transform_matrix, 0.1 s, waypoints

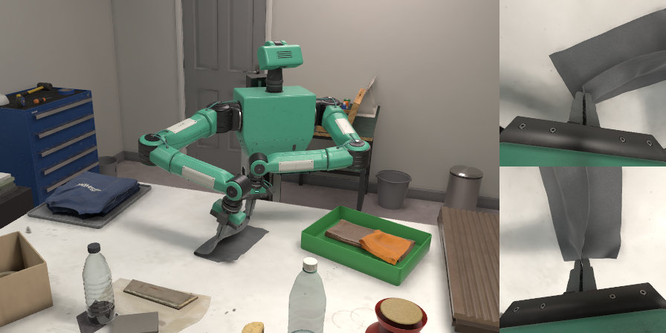R 559 -342 891, -23 -25 -94, 63 70 -34, 2. L 391 -197 885, -13 -13 -98, 26 -96 10, 3. Base. Camera 1968 -614 1687, -90 24 -35, 25 97 2
right matrix: -0.745 0.626 -0.231 0.559 0.667 0.703 -0.247 -0.342 0.008 -0.338 -0.941 0.891; gripper: 0.002
left matrix: 0.958 0.257 -0.126 0.391 0.240 -0.961 -0.135 -0.197 -0.155 0.099 -0.983 0.885; gripper: 0.003
base: 0.000 0.000 0.000

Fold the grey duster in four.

right matrix: -0.744 0.606 -0.283 0.576 0.669 0.677 -0.306 -0.323 0.006 -0.417 -0.909 0.861; gripper: 0.004
left matrix: 0.861 0.488 -0.144 0.406 0.466 -0.870 -0.160 -0.178 -0.203 0.070 -0.977 0.858; gripper: 0.002
